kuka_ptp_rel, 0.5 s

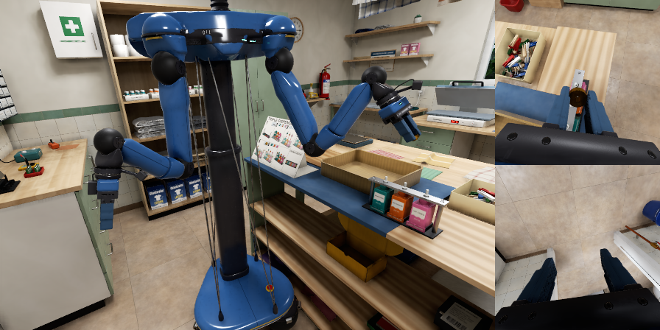R joints 46 -3 134 0 -112 34, 327 -471 181, 22 -23 -95, 96 20 18, 69. L joints 31 21 129 0 -113 159, 502 470 331, 52 31 -80, 24 -95 -21, 26. Torso joints 796. Base. Camera 1022 -286 555, -88 32 -36, 36 93 -5

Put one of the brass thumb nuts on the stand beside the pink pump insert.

L: GRIP(0.4)
SET_base({forward 15.5, left 5.7, turn_left -0.19})
